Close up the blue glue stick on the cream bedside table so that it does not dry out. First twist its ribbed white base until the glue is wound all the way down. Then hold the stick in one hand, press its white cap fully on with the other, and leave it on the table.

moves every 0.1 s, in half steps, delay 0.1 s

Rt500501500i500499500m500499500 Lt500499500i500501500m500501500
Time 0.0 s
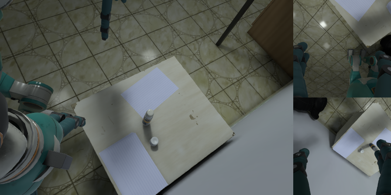C565 R475584258501600500521500598126t500425646i512574647m488574647e434555202 L490598355500600501478501402126t500575645i512426647m488426647e465565420

R503510503508502497500t500509500i500491500m500491500 L505512494494506495500t500491500i500509500m500509500
R507526507521506492500t500512500i500488500m500488500 L514530483487512485500t500488500i500512500m500512500e496524516
R509538508529508489500t500511500i500489500m500489500 L521542475481518479500t500489500i500511500m500511500
R507542510532510489500t500508499i500490499m500490499 L522546474480520478500t500492500i500511500m500511500
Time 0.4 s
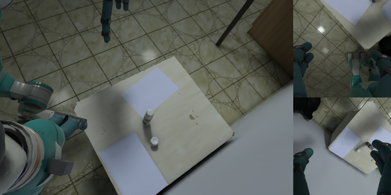C565 R476588259505599510524490597111t500435646i512563647m488563647e433558199 L493603353507600494472497404112t500565646i512436647m488436647e464567422

R507540510532510489500t500506500i500489500m500489500e473548455 L521544475480520478500t500493500i500511500m500511500
R507540510532510489500t500506500i500489500m500489500e473550458 L519546474480520478500t500494500i500511500m500511500
R510540510532508489500t500506500i500488500m500488500e463546457 L522546474480518478500t500494500i500511500m500511500
R509540511532508489500t500507500i500489500m500489500e458534463 L522546474480518478500t500494500i500511500m500511500
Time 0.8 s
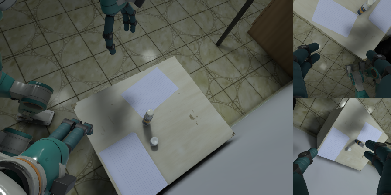C565 R478596261513595530528468590093t500442646i512552647m488552647e427568189 L497611347519596479458489410093t500557646i512448647m488448647e460572427

R507542510532510489500t500508500i500496500m500496500 L523546475481520476500t500493500i500504500m500504500
R509542508532510489500t500509500i500496500m500496500 L523546475479520475500t500492500i500504500m500504500
R509542508531508488500t500509500 L521548475478520477500t500491500i500503500m500503500
R509540511531508488500t500501500i500496500m500496500 L521548475480520478500t500499500i500504500m500504500
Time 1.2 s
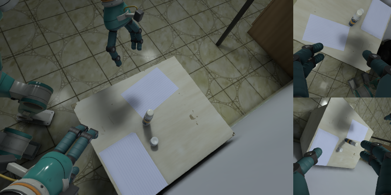C565 R481606264524582552530442576073t500453646i512543647m488543647e417575182 L502622340531586459441484421074t500548646i512457647m488457647e456576432

R509540511532508489500t500511499i500487499m500487499 L523548475480518478500t500489499i500513499m500513499
R509542511532510489500t500500499i500499500m500499500 L525548474480518478500t500498500i500501500m500501500
R509544511532510489500t500513498i500493499m500493499 L523548475480520478500t500498500
R507542513532508489500t500498500i500506500m500506500 L523548475480520478500
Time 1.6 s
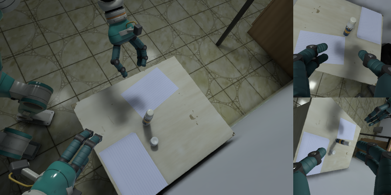C565 R482613267533567566530426560058t500460645i512535646m488535646e409581177 L506631335536575444430483431059t500541646i512464647m488464647e454579434

R507542513532508489500 L522548474480520478500i500497500m500497500
R509542511531510488500 L523548472481520476500
R509540511531510488500 L522546474481518476500
R507540513531508488500 L521546475480518478500
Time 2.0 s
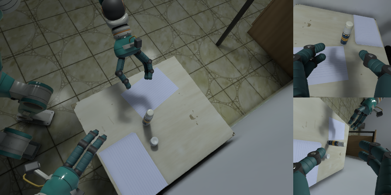C565 R484622270542547578526412539064t500459645i512540646m488540646e404586175 L511641328538559428417486445066t500542646i512459647m488459647e457584433

R509538514528508491500 L519544477481518482500
R509538511525508491500 L519540480484516482500
R507536510522506491500 L518536481484514482500
R506538511525506491500 L519538480484516482500e522552485
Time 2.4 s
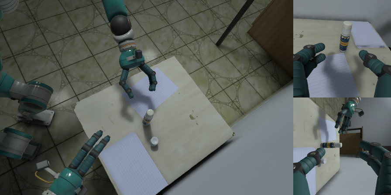C565 R487630273550524583520403515066t500458645i512541646m488541646e404599174 L516651322534541415409493460066t500542646i512459647m488459647e463592430

R506540514528508491500 L523540475482518481500
R504532507522508494500 L516534480487514485500
L507516493
R499502501
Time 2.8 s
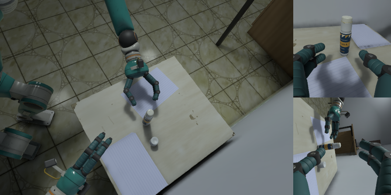C565 R488636275555507583516401498066t500458645i512541646m488541646e400624177 L519658318529527408405500470066t500542646i512459647m488459647e468603426

hold
R500502500500500500500t500501500i500499500m500499500 Lt500499500i500501500m500501500
R489504500t500505500i500495500m500495500 L498506484t500495500i500505500m500505500
R470510499500496500500 L493514461
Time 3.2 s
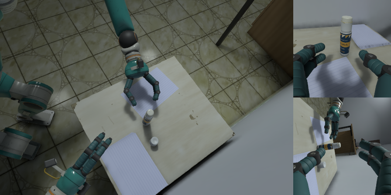C565 R488636275555507583515401498065t500458645i512541646m488541646e400625177 L520658318529528408405500470065t500542646i512459647m488459647e468604425

R458514498500494500500t500505500i500495500m500495500 L497520442t500495500i500505500m500505500
R453514500500494500500t500505500i500495500m500495500e453522500 L508520439t500498500i500501500m500501500
R465508500t500505500i500495500m500495500e465520502 L514516447t500491498i500507499m500507499
R484504499i500497500m500497500e484508502 L512510459t500497500i500503500m500503500
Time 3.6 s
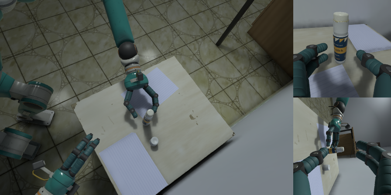C565 R479639275552507585515401498053t500465645i512534647m488534647e392628177 L520662306529528408405500470055t500537646i512464647m488464647e472612420

Rt500514497i500490498m500490498e499500501 L508506474t500489498i500509499m500509499
Rt500506499i500495499m500495499 Lt500501500i500500501m500500501
Rt500498501i500500501m500500501 Li500499500m500499500
Ri500504501m500504501 Lt500505501
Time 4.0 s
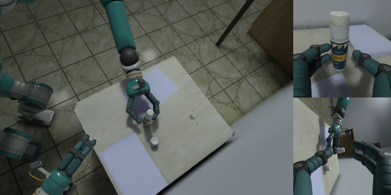C565 R478639274552507585515401498036t500474644i512527645m488527645e390628177 L521663301529528408405500470043t500530645i512470647m488470647e475616416

Rt500495501 Lt500500501i500501500m500501500
L501502501t500496500i500505500m500505500
L506506503t500495500
R500500500516502524500e499506501 L506506503t500495500i500505500m500505500
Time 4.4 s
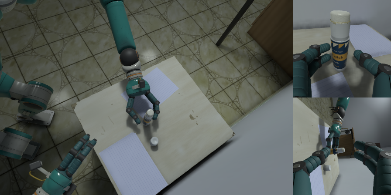C565 R478639274552507585515401498046t500468646i512531646m488531646e390628177 L522664302529528408405500470043t500530646i512471647m488471647e475616416

R500500500538504561500e497508503 Lt500495500i500505500m500505500
R500500500552506585500e499506501 Lt500495500i500505500m500505500
R500500500555508590500e499504501 Lt500495500i500505500m500505500
R500502500556508592500e499506501 Lt500495500i500505500m500505500
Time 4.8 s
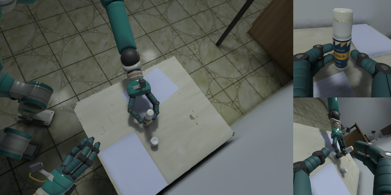C565 R478639274552507585550417476046t500468646i512531646m488531646e390630177 L522664302529527408405500470032t500525645i512476647m488476647e475616415

R500500500556508592500e497506503 Lt500495500i500505500m500505500
R500500500558508593500e497506503 Lt500499500i500501500m500501500
R500500500558510593500e500504503 Lt500488495i500509497m500509497
R500500500558510593500e499506501 L500500500499500501500t500476489i500517493m500518493
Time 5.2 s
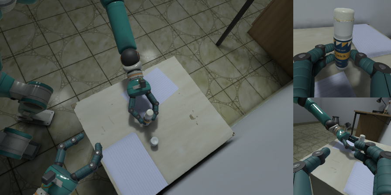C565 R478639275552506585586493449046t500468646i512531646m488531646e390631177 L522664302529528408405500470027t500522646i512479647m488479647e475616415

R500500500556508592500e500502500 Lt500470485i500523490m500524490
R500500500556508592500e500500500 L500490500493498507500
R500500500556508592500e500500500 L500478500482494516500i500523491m500524490
R500500500558508593500e499502501 L499472501475492523500
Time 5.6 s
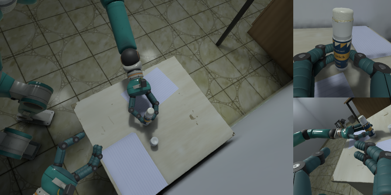C565 R478639274552507585567559454046t500468646i512531646m488531646e389631177 L522663302529526408405497469023t500520645i512480646m488480646e475616416

R500500500558508593500e500500500 L496472502474492525500
R500500500558508593500e500500500 L491472497474492525500
R500500500556508592500e500502500 L484480496474492525500
R500500500556508592500e500498500 L477484495474492525500
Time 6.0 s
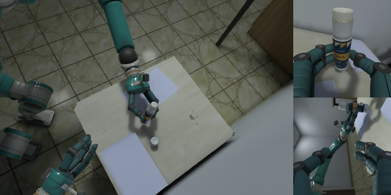C565 R478639275552506585499600493046t500468646i512531646m488531646e389631178 L521656302531513406410471466022t500520644i512480646m488480646e473618418

R500500500558508593500e500498500 L472486495474492525500
R500500500556508592500 L469486495474492525500
R500500500556508592500 L469490495474492525500
R500500500556508592500 L472488495472492523500e483532503
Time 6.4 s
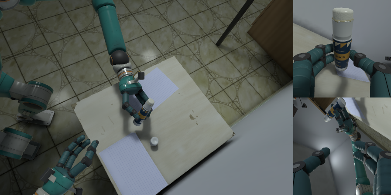C565 R478639275552506585443577529046t500468646i512531646m488531646e390630177 L516653301535502406419451468022t500520644i512480646m488480646e468626420

R500500500556508592500 L470486494474492525500
R500500500542506570500 L469486492474492525500
R500498500518504531500 L470488494474492525500
L470488494474492525500
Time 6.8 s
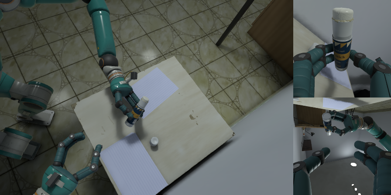C565 R478639275552507585415512551046t500468646i512531646m488531646e392625176 L509650300542490410433429477022t500520644i512480646m488480646e464633421

L470486494474494525500
L469486492474494525500
L469486492474492525500
L469488492474492525500e484532488
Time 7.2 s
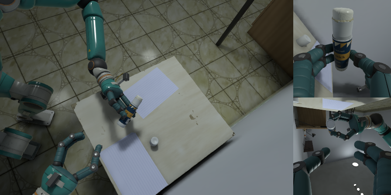C565 R478639275552507585415511551046t500468646i512531646m488531646e392624175 L502647298550482415450414489022t500519644i512480646m488480646e460640420

L470488494474492525500e485532486
L469486492474492525500
L469486492474492525500
L469484492474492525500
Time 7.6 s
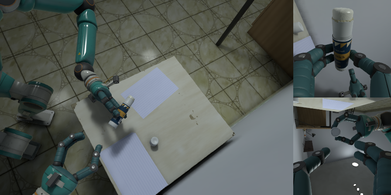C565 R478639275552507585415511551046t500468646i512531646m488531646e392625175 L497644298558477422465406502022t500519644i512480646m488480646e456647417

L469486492474492525500
L477490495481494518500
hold
L499500499499500501500
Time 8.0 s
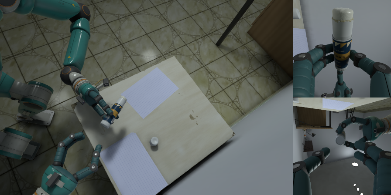C565 R478639275552507585415511551046t500468646i512531646m488531646e392625175 L491641297566474430482403518022t500519644i512480646m488480646e451656412

L500500500
Rt500501500i500499500m500499500
R512500511499498501500t500503500i500498500m500498500
R529498530497496503500t500510498i500493499m500493499
R542496543497496503500t500504499i500497500m500497500
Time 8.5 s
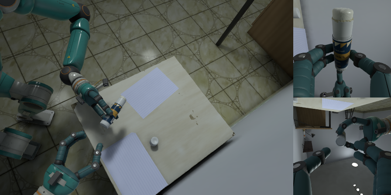C565 R480639276551507586414511550044t500470646i512530646m488530646e394624176 L491641297566474430482403518022t500519644i512480646m488480646e450656412

R541498547496498502500t500498500i500500501m500500501
R532502542i500502501m500502501
R524504533499500501500
R515502522
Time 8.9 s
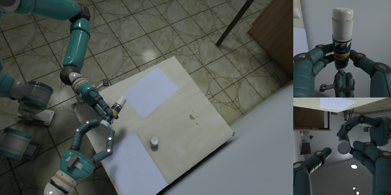C565 R488639286550510586413511549041t500470645i512529647m488529647e409623179 L491641296566474430482403518022t500519644i512480646m488480646e450656412

R505500510
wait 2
Ri500498500m500498500
R499502499t500504501i500494500m500494500
R496504496
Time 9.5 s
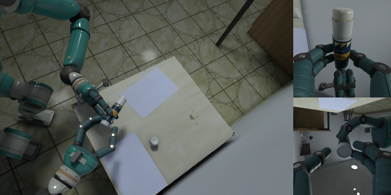C565 R489639288550510586413511549042t500470645i512528647m488528647e412623180 L491641297566474430482403518022t500519644i512480646m488480646e450656412

Rt500505500i500494500m500494500
Rt500506500i500494500m500494500
Rt500506500i500494500m500494500
Rt500506500i500494500m500499500
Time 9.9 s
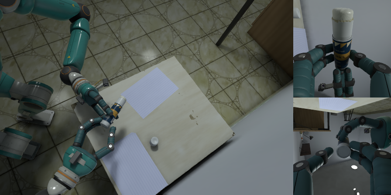C565 R488640287550510586413511549029t500475646i512521647m488522647e412623180 L491641297566474430482403518022t500519644i512480646m488480646e450656412

Rt500506499i500499499m500500499
R500500500496500493500t500502499i500498499m500497499
R500500500476496461500t500507497i500492497m500491497
R500498500455490425500t500513495i500487496m500486496 Lt500473487m500525489
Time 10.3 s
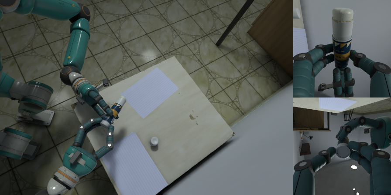C565 R488640287550510586413512549023t500480646i512520647m488521647e412623180 L491641296566474430482403518022t500519644i512480646m488480646e450656412

R500498500447488408500t500514495i500486496m500486496
R500498500445488404500t500512495i500489496m500489496
R499498501444488405500t500514495i500489496m500488496
R499498501444488405500t500516493i500487495m500487495
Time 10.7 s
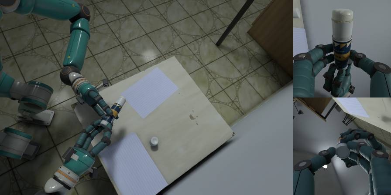C565 R488640288550510586434568531020t500480645i512517647m488518647e411625180 L491641296566474430482403518022t500520644i512480646m488480646e450656412

R499500501444488405500t500517493m500486495
R499500501445488407500
R497500500444486405500t500516494
R497502500444486405500
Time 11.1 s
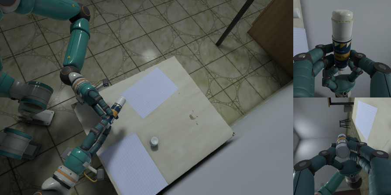C565 R488639288550510586506599485020t500481645i512517647m488519647e409629181 L491641296566474430482403518022t500520644i512480646m488480646e450656412

R499502501445488404500
R499502501445488404500
R499502501444488405500
R500504500444488405500
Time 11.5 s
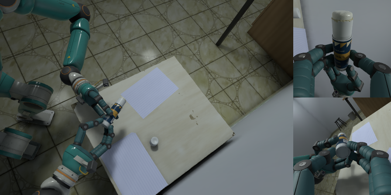C565 R487639288550510586568557454020t500481645i512517647m488519647e406638184 L491641297566474430482403518022t500520644i512480646m488480646e450656412

R500504500444488405500
R500504500445488404500
R500502500445488404500e493518510
R501504499444488405500
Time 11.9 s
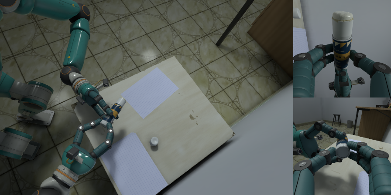C565 R487640288550510586587488451020t500481645i512517646m488518647e403645187 L491641297566474430482403518022t500519644i512480646m488480646e450656412

R501502499444488405500
R501502499444488405500
R501502499444488405500
R501502499444488403500
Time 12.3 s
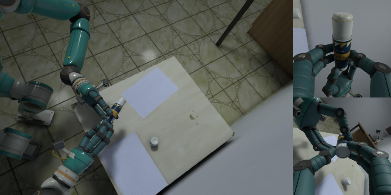C565 R488640288550510586548414482020t500481645i512517646m488519647e402648189 L491641296566474430482403518022t500519644i512480646m488480646e450656412

R501502499444488403500e497508506
R503502500444488405500
R504500498444488405500
R501500499444488405500
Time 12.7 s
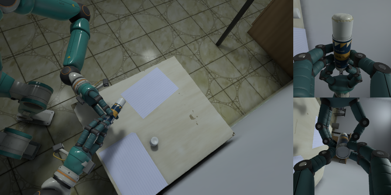C565 R488640288550510586487403518020t500481645i512517646m488519647e402651191 L491641296566474430482403518022t500519644i512480646m488480646e450656412

R501500499444488403500
R501498499448490409500
R501500499467494444500
R500500500487498479500
